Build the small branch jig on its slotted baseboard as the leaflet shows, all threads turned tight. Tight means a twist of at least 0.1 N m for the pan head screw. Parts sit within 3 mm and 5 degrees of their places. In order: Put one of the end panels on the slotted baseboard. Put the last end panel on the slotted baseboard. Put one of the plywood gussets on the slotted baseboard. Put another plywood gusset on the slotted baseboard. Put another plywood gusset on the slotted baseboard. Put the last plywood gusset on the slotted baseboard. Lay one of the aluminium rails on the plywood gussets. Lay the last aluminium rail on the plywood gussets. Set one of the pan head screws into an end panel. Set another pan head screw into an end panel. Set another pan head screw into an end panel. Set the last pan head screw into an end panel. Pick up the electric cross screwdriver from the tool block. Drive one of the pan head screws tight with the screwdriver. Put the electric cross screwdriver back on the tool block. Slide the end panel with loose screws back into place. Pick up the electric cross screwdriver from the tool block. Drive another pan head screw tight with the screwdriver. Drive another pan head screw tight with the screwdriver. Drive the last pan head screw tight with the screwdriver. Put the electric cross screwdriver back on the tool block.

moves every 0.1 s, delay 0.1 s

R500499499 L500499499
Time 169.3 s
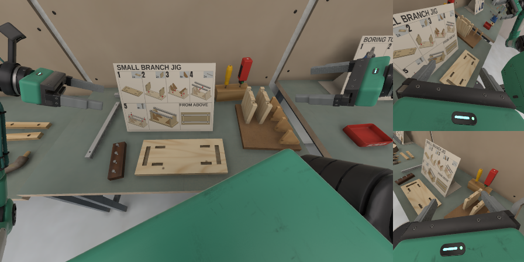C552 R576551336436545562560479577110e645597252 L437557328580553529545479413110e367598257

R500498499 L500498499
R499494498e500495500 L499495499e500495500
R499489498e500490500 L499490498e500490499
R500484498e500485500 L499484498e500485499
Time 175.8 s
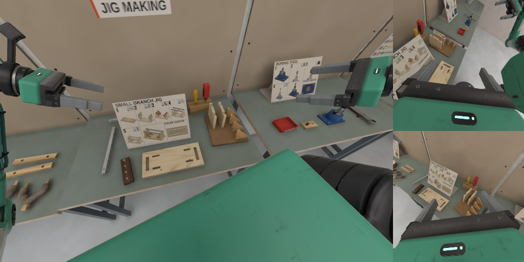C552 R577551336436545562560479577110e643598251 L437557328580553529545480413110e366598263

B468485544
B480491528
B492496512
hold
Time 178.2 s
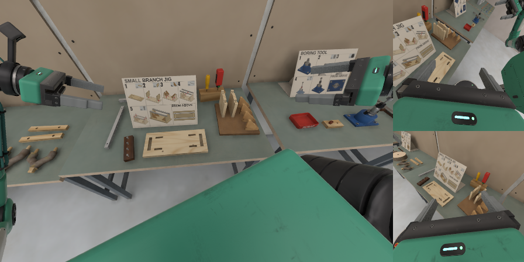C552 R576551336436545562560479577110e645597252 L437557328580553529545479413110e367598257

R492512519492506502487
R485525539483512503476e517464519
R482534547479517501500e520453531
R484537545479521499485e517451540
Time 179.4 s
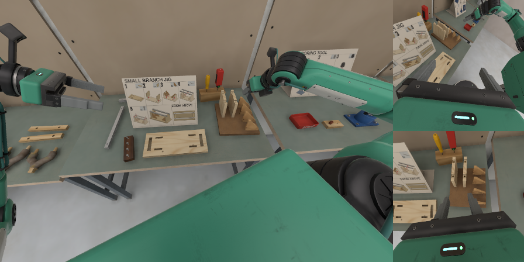C552 R561594382491580560598497519045e648556301 L437557328580553529545479413110e367598257

R483540540505511498500
R482540540505508500500
R482540540505505502500
R482540539505503503500
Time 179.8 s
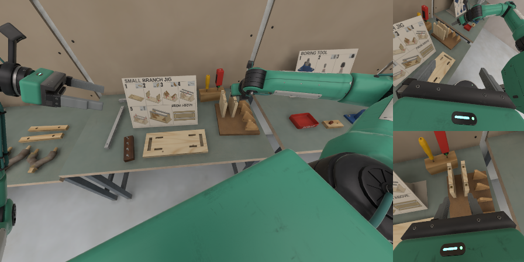C552 R554611400502577564600494504045e637551322 L437557328580553529545479413110e367598257

R484538534503501504500e472503529
R486533529501500504500
R489524522
R492517515
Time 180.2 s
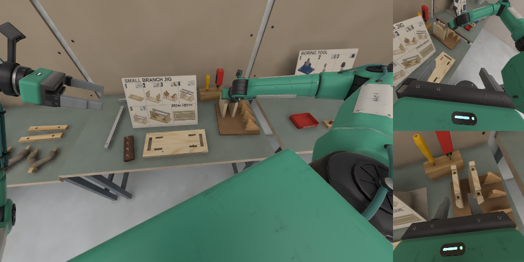C552 R548627414499575567600499502045e627552334 L437557328580553529545479413110e367598256

R496508507
R499501502500500501500
hold
hold
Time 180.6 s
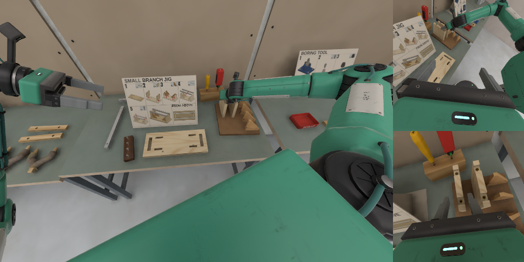C552 R547630417499575567600500502045e623554338 L437557328580553529545479413110e367598257

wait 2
R499499498
R499498498
R499498498
hold
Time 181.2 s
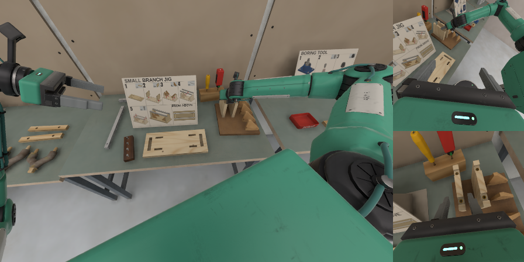C552 R547630417498575567600500502045e623554338 L437557328580553529545479413110e367598257

hold
R501510506501499499500
R502521513
R502525515500500499500
R501523515e485506512
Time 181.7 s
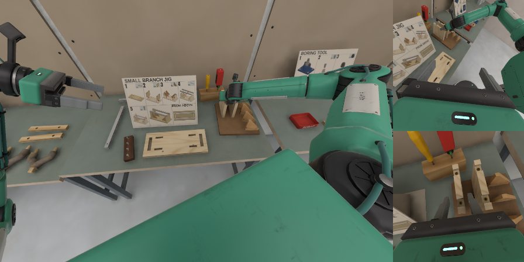C552 R547634420498574567600499503045e621555339 L437557328580553529545479413110e367598257

R500520514e486504511
R500517512e485505511
R500510507
hold
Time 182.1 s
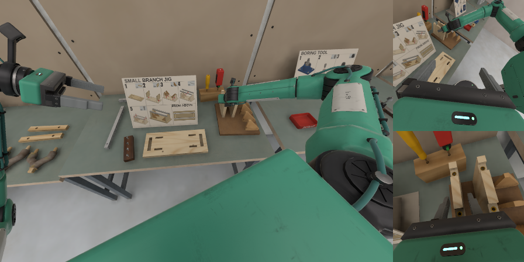C552 R548644426499574567600499503045e616558343 L437557328580553529545479413110e367598256

hold
R500498499500500500460
R499498499500500500460
R499499499500500500463
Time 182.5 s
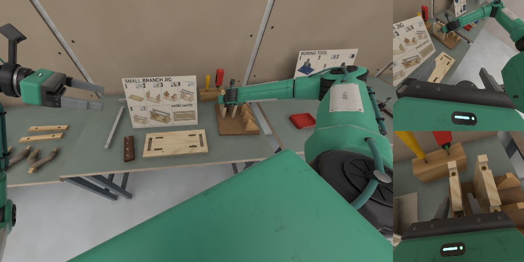C552 R548646426499574567600499503037e615558344 L437558328580553529545479413110e367599256

hold
hold
hold
R500488499
R498477495
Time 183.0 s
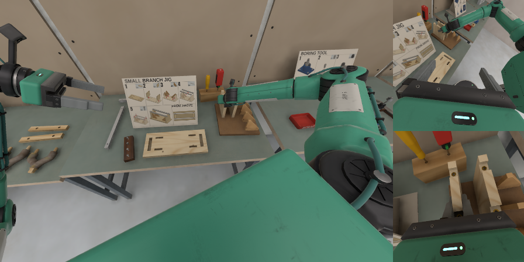C552 R547646426499575567600499503018e615558344 L437558328580553529545479413110e367599256

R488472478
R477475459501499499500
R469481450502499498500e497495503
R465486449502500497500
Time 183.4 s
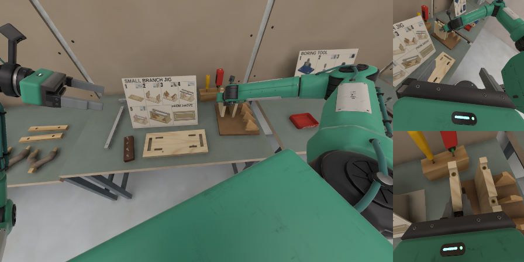C552 R543636418499574567600498503018e618556341 L437557328580553529545479413110e367599256

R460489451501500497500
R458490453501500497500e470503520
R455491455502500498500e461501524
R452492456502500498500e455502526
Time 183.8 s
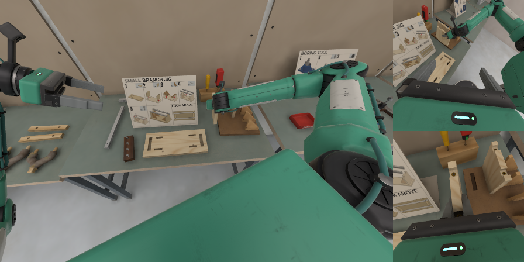C552 R527631398502573568600494504018e611555347 L437557328580553529545479413110e367598257

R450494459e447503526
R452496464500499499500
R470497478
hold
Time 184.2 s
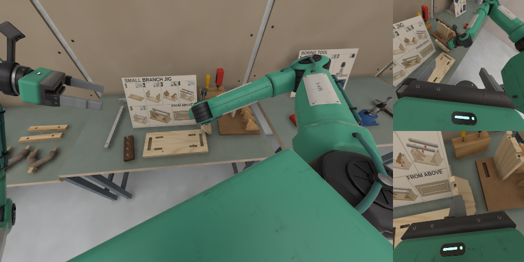C552 R507628382503572570600492504000e591556357 L437557328580553529545479413110e368598257

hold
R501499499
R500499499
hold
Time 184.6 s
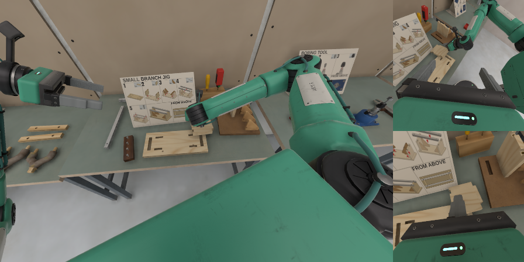C552 R504628380503572570600492504000e588557358 L437557328580553529545479413110e367598257

R498502499495495493500
R495505499488488484510
R493508500483483480500
R492511501479481481525
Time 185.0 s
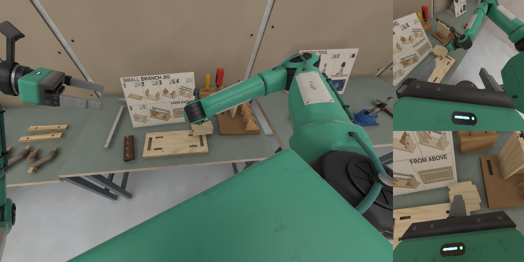C552 R503629380505577564597482513001e586555359 L437557328580553529545479413110e367598257

R492513501478479485500e488490503 Le501501501
R492514500477478488515
R493514500478476491500
R493513501478475493516
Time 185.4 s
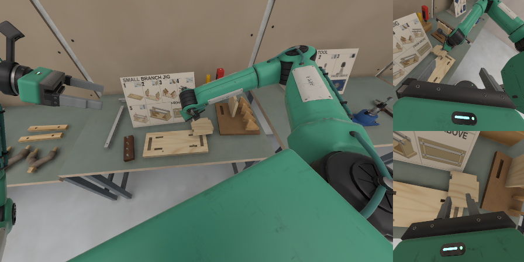C552 R500635380510591539582470548041e581551360 L437557328580553529545479413110e368598257

R494514502479474493500
R494514503481473493516
R494515504483472493500
R495515505483471493506
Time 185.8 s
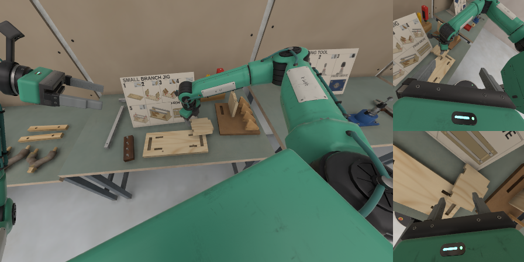C552 R497641382510599514555483582074e577552361 L437557328580553529545479413110e368598257

R496515505484470494500
R497515505485470496500
R498514505486472499500
R498512504487476502500
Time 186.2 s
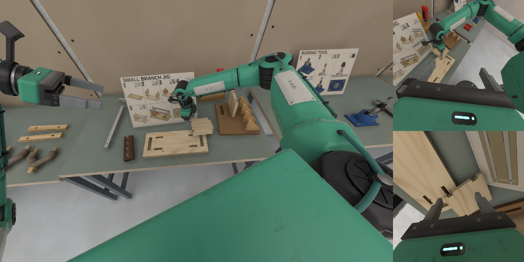C552 R495648384517598495514502599080e569557362 L437557328580553529545479413110e368598257

R499510503490481503500e490509500
R500507501493487504500
R500503501496493503500
hold
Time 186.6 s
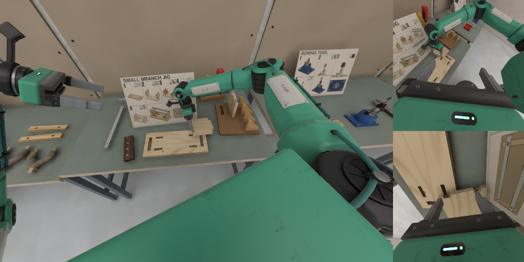C552 R495653386516597485486518597080e565562362 L437557328580553529545479413110e368598256

R500499499
hold
hold
hold
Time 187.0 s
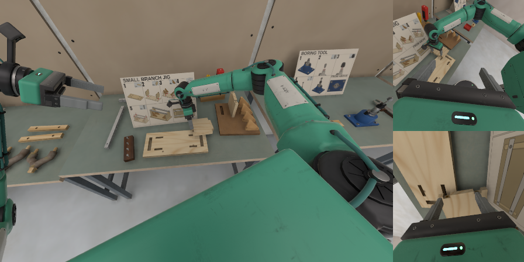C552 R495654386516597484484519597080e565562362 L437557328580553529545479413110e368598256

hold
R502499499
hold
R502499499
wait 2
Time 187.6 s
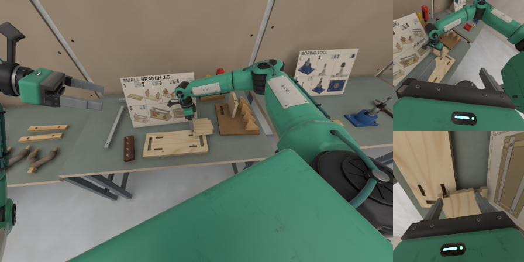C552 R495654386516597484484519597080e566562362 L437557328580553529545479413110e368598257

R499509501500500499500
R498518503501499499500
R499519502501499499500
R499514500
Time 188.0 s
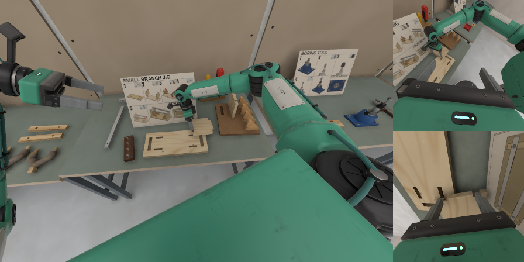C552 R495659387517597484483519597080e564565362 L437557328580553529545479413110e368598257

R501512497
R502510497
R502507498
R503505499
